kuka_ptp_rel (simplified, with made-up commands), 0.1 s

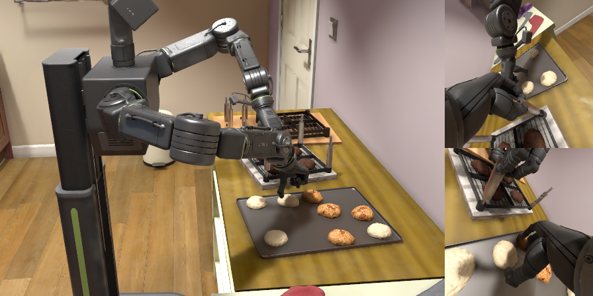R joints 102 55 -118 111 82 -34 13, 511 -163 904, 0 0 -100, 69 73 0, 43, tips 12 1 99, 12 77 100, 5 37 62, -8 34 56, -18 32 50. L joints 112 23 -112 109 92 -37 23, 455 -56 988, 0 0 -100, -42 91 0, 10, tips 13 -29 104, 20 -50 105, 5 -52 105, -9 -35 47, -18 -35 42. Torso joints 689. Camera 319 -1362 1551, 0 92 -39, 100 -1 -1

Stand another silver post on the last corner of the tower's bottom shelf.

R: PTP_REL {A1 0.00, A2 -0.13, A3 0.02, A4 0.07, A5 -0.20, A6 -0.03, A7 0.32}
R: GRIP(42.5)
L: PTP_REL {A1 0.02, A2 0.20, A3 -0.01, A4 0.15, A5 0.01, A6 -0.01, A7 -0.07}
L: GRIP(0.0)
